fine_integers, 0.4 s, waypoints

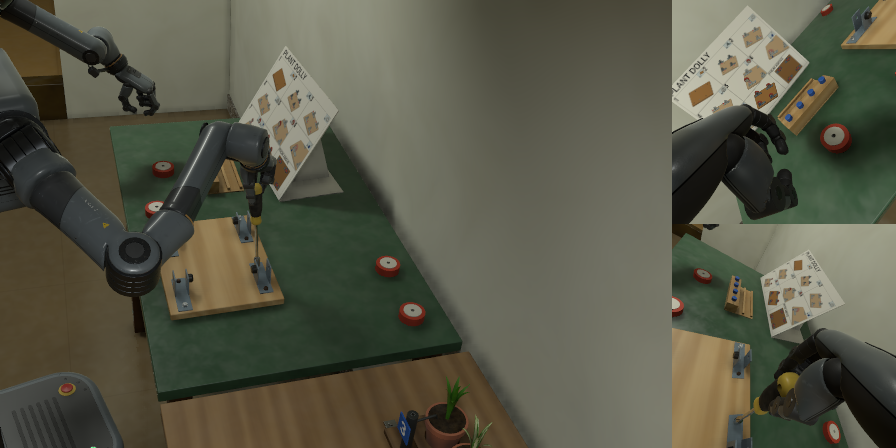R 542 -223 1033, 1 2 -100, 69 73 2, 24, tips 14 27 125, 25 66 126, 6 69 122, -14 43 56. L 494 374 946, 1 1 -100, -86 50 0, 8, tips 17 -29 107, 25 -64 109, 6 -44 75, -13 -40 67. Base. Camera -149 -1535 2022, 47 67 -58, 85 -52 9
54196,-22292,103273,11616,29118,298,2356,1438,2750,12514,2520,6595,12582,560,6917,12156,-1360,4328,5612,49430,37356,94559,-15596,27148,25,811,1684,-2900,10742,2545,-6351,10929,560,-4372,7490,-1310,-4017,6680,0,0,0

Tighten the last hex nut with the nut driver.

54181,-22527,103163,10478,29575,285,809,2608,6937,10822,2331,4214,11697,560,4889,11248,-1350,4332,5605,49505,37297,94561,-15761,27090,-19,828,1734,-2816,10747,2570,-6354,10925,560,-4372,7388,-1314,-4016,6690,-3,0,-5
